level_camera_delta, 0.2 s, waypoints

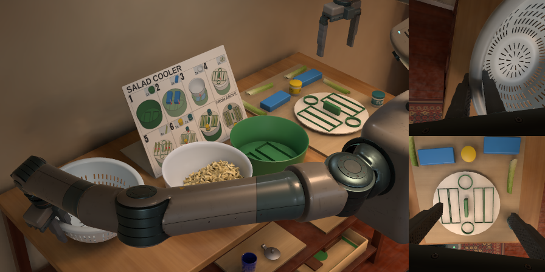R 464 922 1790, 0 100 0, 84 0 54, 128. L -341 1093 1065, 11 96 25, 44 -28 85, 20. Base. Camera 1172, 1 59 81, 100 -2 0

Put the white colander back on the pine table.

R501500500 L500512500501500500480
